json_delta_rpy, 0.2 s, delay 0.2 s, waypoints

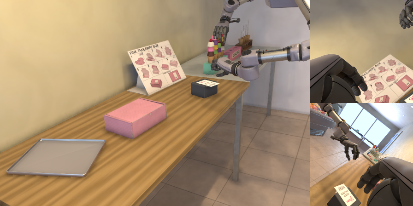R 291 -239 1063, 6 34 -94, 16 93 34, 52, tips 15 13 125, 24 80 126, 5 80 125, -14 81 122, -35 81 109. L 308 160 975, 59 -49 -64, -49 41 -77, 26, tips 15 -27 124, 22 -67 126, 5 -67 125, -11 -40 66, -27 -38 60. Base. Camera 230 1611 1387, 26 -89 -37, -97 -25 -6

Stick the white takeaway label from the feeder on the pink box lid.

{"right": {"position": {"x": -0.9, "y": -0.7, "z": -0.2}, "thumb": {"thumb_x": 0.2, "thumb_y": 0.0, "thumb_z": 0.6}, "index": {"index_x": 0.3, "index_y": 0.3, "index_z": 0.0}, "middle": {"middle_x": 0.0, "middle_y": 0.1, "middle_z": -0.8}, "ring": {"ring_x": 0.1, "ring_y": 0.0, "ring_z": 0.0}, "little": {"little_x": 0.3, "little_y": -0.4, "little_z": 0.0}}, "left": {"position": {"x": -1.6, "y": -2.0, "z": -1.1}, "rotation": {"roll": -0.1, "pitch": 0.0, "yaw": 0.0}, "grip": 0.26, "thumb": {"thumb_x": -0.3, "thumb_y": -0.1, "thumb_z": 0.6}, "index": {"index_x": 0.1, "index_y": 0.7, "index_z": -0.3}, "middle": {"middle_x": 0.0, "middle_y": 0.5, "middle_z": 0.5}, "ring": {"ring_x": -0.2, "ring_y": 0.0, "ring_z": 0.1}, "little": {"little_x": -0.3, "little_y": 0.1, "little_z": 0.1}}, "base": {"forward": -9.6, "left": -39.5, "turn_left": 1.7}}
